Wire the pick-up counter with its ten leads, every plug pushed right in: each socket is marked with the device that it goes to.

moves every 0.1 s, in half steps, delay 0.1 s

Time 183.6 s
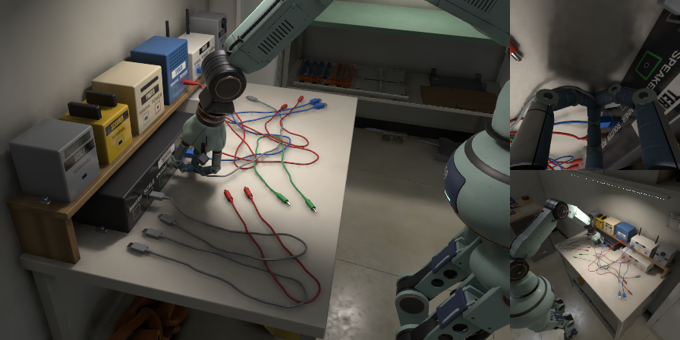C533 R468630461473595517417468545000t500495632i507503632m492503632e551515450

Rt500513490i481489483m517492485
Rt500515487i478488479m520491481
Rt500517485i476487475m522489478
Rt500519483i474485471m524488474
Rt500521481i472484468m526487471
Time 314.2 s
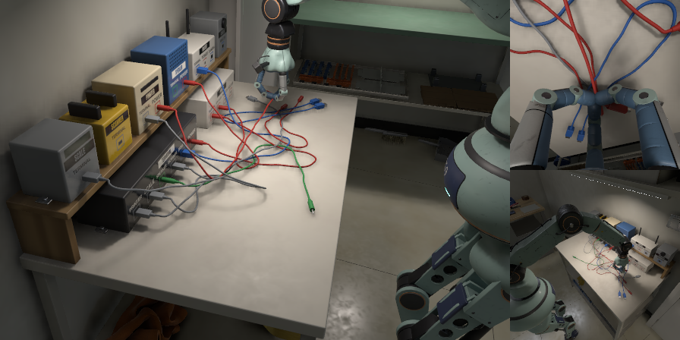C533 R518622547500600500458500591000t500493633i507504633m493503633e572510503

R482514538504450505500
R471518508505438509500
R465520487506432511500t500522479i472484468m528485467
R463524480508430510500t500523478i471483465m529484464
R460526478507436508500
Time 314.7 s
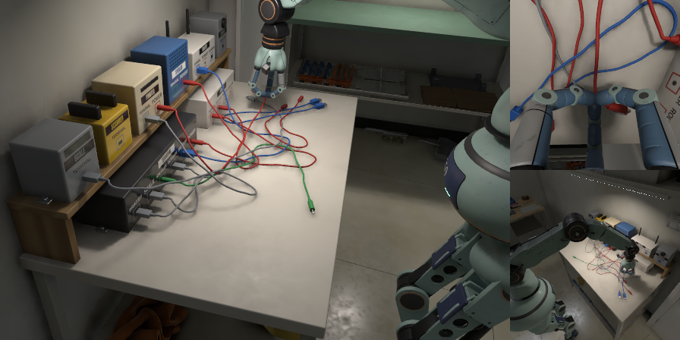C533 R511626553493600502417493556000t500493633i507504633m493503633e570516504

R456524480506452506500
R455520487506474504500i472483466m529484465
R458520490503488503500t500519482i474485472m526486471
R472514493t500516486i478487478m523488478
R484506497t500513489i482489484m519490483
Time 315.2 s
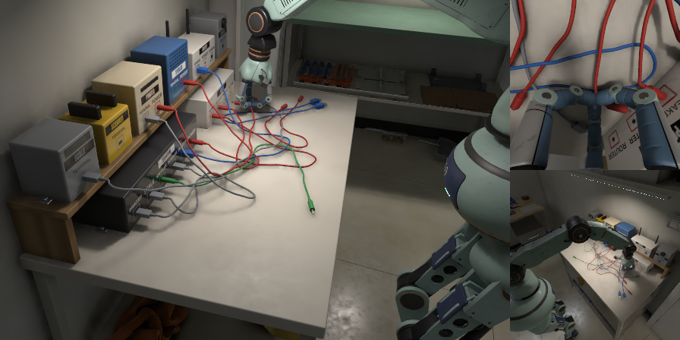C533 R500632549488599504404488527000t500493633i507504633m493503633e565523502

R493502498t500512491i483490486m517491486
Rm517491485
hold
Rt500513489m518491484
R499498503t500514489i482490484m519490483
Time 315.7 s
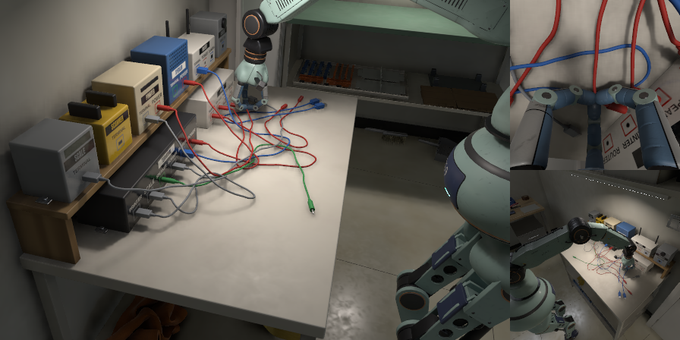C533 R498633548488599504405487527000t500493634i507504633m493503634e565524502

R498492511499502496500i481489483
R496488518499504496500t500515488i481489482m520490482
R495486521499504496500t500515487i480489481m521489481
R496490518i480488481m521489480
R498494511499502498500t500516487i479488480
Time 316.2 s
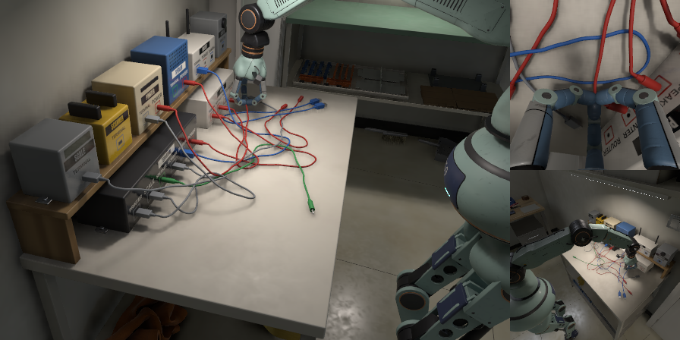C533 R498630552491600503405491530000t500493633i507504633m493503633e564528504

Rt500516486i479488479m522488479
Rt500517486i478487479m523488478
Rt500517485i478487478m523488477
R500502500t500518484i477487476m524487476
R497506503i476486476m524487475
R496508506
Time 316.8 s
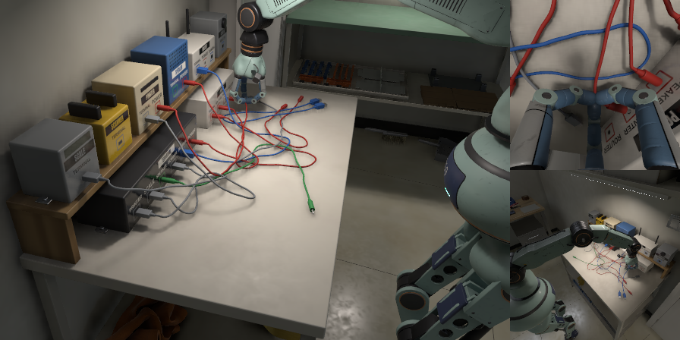C533 R497630553491600503405491530000t500493633i507504633m493503633e564529504

R495508508
R495506508
R496506506
R495504504
R495504504
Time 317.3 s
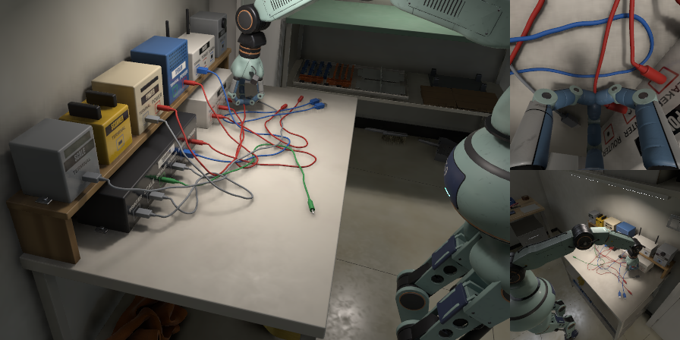C533 R496632555491600502405491530000t500493633i507504633m493503633e564533505

R495504504t500516486i479488479m522489479
R497502503t500514489i482490483m519490483
Rt500516486i479488479m522489479
Rt500519484i476487476m524487475
Rt500521481i474485471m527486471
Rt500523477i471484465m529485464
R497496499499502498500t500524476i470483463m530484462
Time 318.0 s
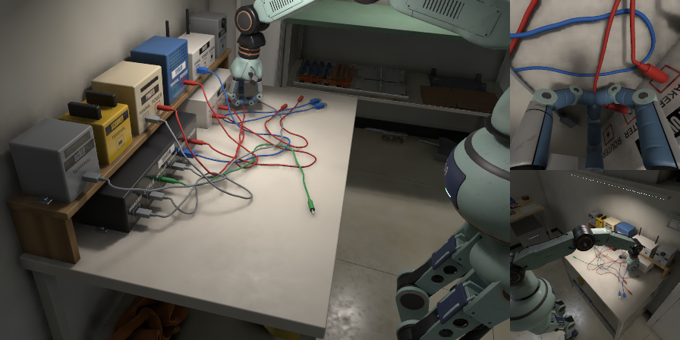C533 R496632555491600502405491530000t500493634i507504633m493502633e564534506

R495494498499506498500
R494494496499506498500
R492496496499506498500m530484463
R489498500
R487498500
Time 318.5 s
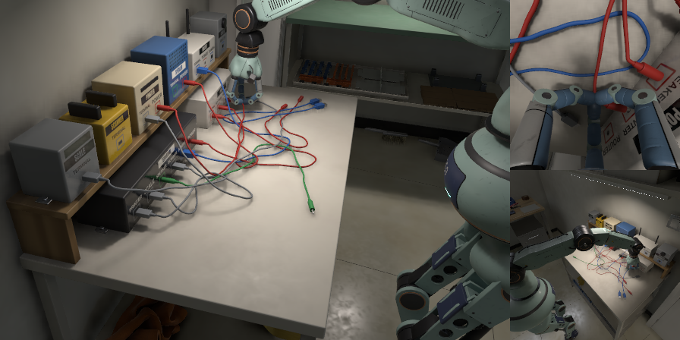C533 R495631555493600502406493534000t500493634i507503633m493502633e563536505

R485498501
R484498504
R482498504
R480500503m530485462
R478500504t500525475
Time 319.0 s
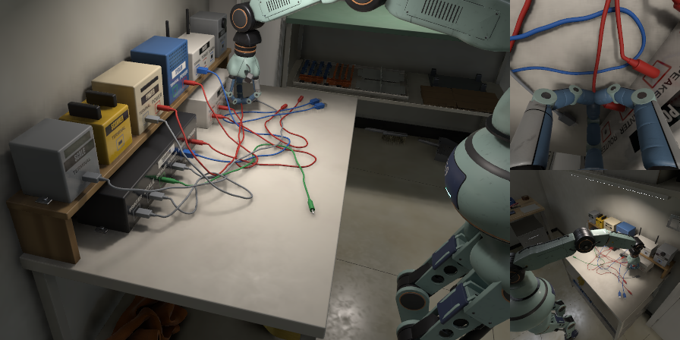C533 R494631555494600502406493535000t500492634i507502634m493501634e562540506

R480502503
R484504502
hold
R485496499
R487492498
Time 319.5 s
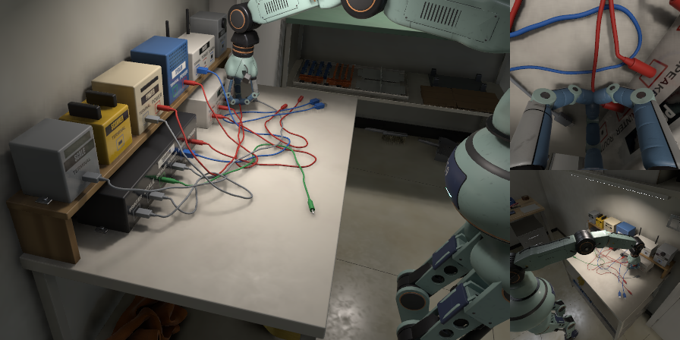C533 R492631556494600502406493535000t500491634i507501634m493500633e562541505

R493494498
R498498501
R502500499
R502500499
Rt500526475
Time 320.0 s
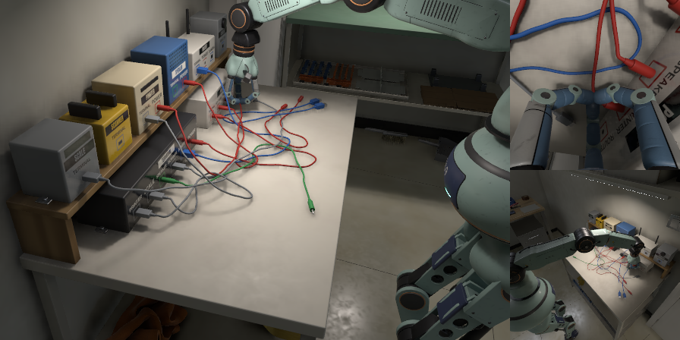C533 R493631555493600502406493535000t500492634i507502634m494501633e562537505

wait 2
Rt500524476i471485465m529486465
Rt500514486i481491479m518492480
Rt500498495i499501494m500502494
Rt500489499i509507499m490508499
Rt500488499i510508499m490509500
Ri510507502m490509502
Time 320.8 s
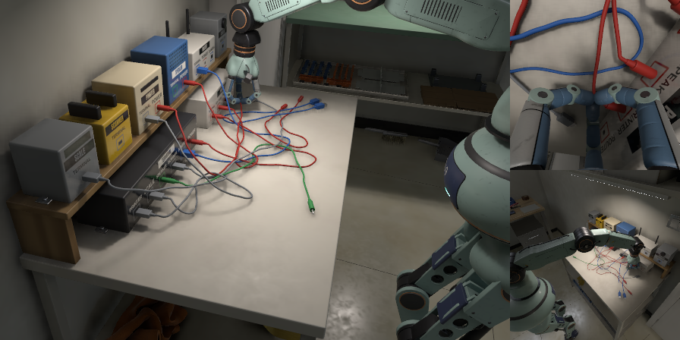C533 R493631555493600502406493535009t500486632i510505631m489505630e562538505

Rt500497500i504503501m496503501
R502500499
Rt500501501
hold
hold
